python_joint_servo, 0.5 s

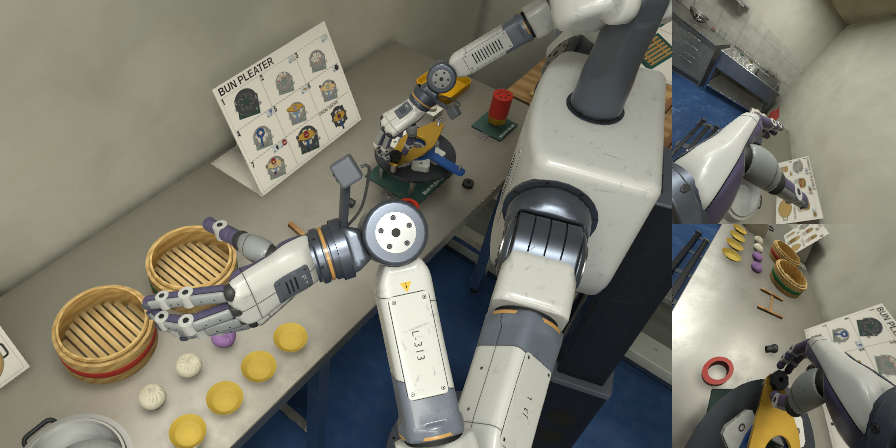R joints 29 84 -69 106 100 -20 -41, 402 -385 134, 0 0 -100, 74 68 -1, 34, tips 15 22 124, 24 71 126, 6 72 125, -10 41 66, -21 39 60. L joints -2 74 46 140 36 -96 135, 438 474 666, 98 -4 -22, -3 -100 4, 96, tips 15 12 123, 21 -106 124, 4 -106 125, -13 -107 122, -28 -104 102. Torso joints 888. Base. Camera 158 839 1220, 20 -64 -74, -94 -35 4
right.servo_j([0.500, 1.473, -1.208, 1.843, 1.753, -0.347, -0.711])
right.gripper.move(0.034)
right.move_thumb(0.015, 0.022, 0.124)
right.move_index(0.024, 0.071, 0.126)
right.move_middle(0.006, 0.072, 0.125)
right.move_ring(-0.010, 0.041, 0.066)
right.move_little(-0.021, 0.039, 0.060)
left.servo_j([-0.035, 1.291, 0.801, 2.444, 0.623, -1.674, 2.352])
left.gripper.move(0.096)
left.move_thumb(0.015, 0.012, 0.123)
left.move_index(0.021, -0.106, 0.124)
left.move_middle(0.004, -0.106, 0.125)
left.move_ring(-0.013, -0.107, 0.122)
left.move_little(-0.028, -0.104, 0.102)
torso.move(0.888)
base.move(0.000, 0.000, 0.000)

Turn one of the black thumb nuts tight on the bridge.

right.servo_j([0.635, 1.328, -1.188, 1.597, 2.101, -0.925, -1.607])
right.move_index(0.024, 0.072, 0.126)
right.move_ring(-0.010, 0.041, 0.065)
left.servo_j([-0.033, 1.296, 0.800, 2.441, 0.626, -1.674, 2.354])
torso.move(0.887)
